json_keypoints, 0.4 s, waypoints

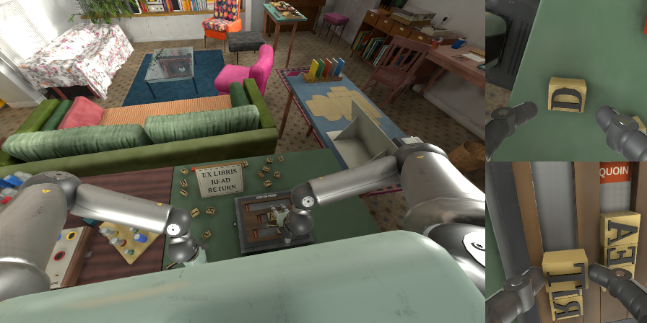R 271 -201 80, 15 0 -99, 99 -1 15, 33, tips 0 -26 145, 23 91 137, 0 25 147, -23 91 137. L 214 148 56, -3 -1 -100, 95 31 -3, 48, tips 0 34 145, 23 -102 129, 0 -32 146, -23 -102 129. Base. Head -9 54. Camera 126 -11 810, 57 -9 -81, -15 -99 0
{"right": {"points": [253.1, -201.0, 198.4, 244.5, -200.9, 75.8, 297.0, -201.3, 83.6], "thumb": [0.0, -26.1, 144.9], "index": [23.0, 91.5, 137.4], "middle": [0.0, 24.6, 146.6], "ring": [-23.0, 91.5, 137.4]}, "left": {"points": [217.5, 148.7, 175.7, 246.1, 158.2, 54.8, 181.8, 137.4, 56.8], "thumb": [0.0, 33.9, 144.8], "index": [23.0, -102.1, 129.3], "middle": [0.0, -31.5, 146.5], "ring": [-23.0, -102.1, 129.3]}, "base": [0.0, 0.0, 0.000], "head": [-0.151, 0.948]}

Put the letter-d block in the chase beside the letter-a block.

{"right": {"points": [253.1, -201.8, 187.5, 251.4, -201.8, 65.9, 290.1, -202.1, 71.7], "thumb": [0.0, -24.1, 144.2], "index": [23.0, 91.2, 137.6], "middle": [0.0, 19.3, 145.5], "ring": [-23.0, 91.1, 137.6]}, "left": {"points": [217.4, 148.5, 169.3, 245.0, 157.7, 48.3, 182.6, 137.5, 50.3], "thumb": [0.0, 31.8, 144.8], "index": [23.0, -101.6, 129.6], "ring": [-23.0, -101.6, 129.6]}, "base": [-0.2, 0.0, -0.001]}
